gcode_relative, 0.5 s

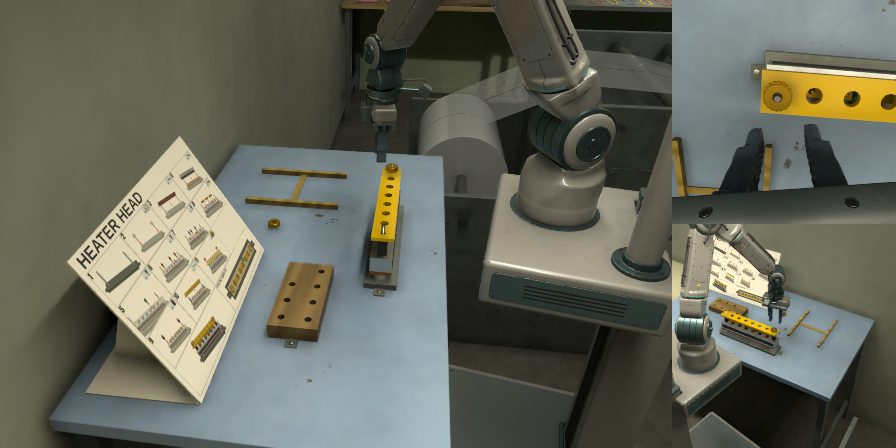R 430 -87 165, 0 -1 -100, -33 94 -1, 34. Base. Camera 162 1023 702, 27 -80 -54, -95 -32 -1

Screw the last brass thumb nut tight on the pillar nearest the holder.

G91 G1 X30.9 Y16.7 Z-8.0 A0.0 B-0.3 C39.1 S33.5
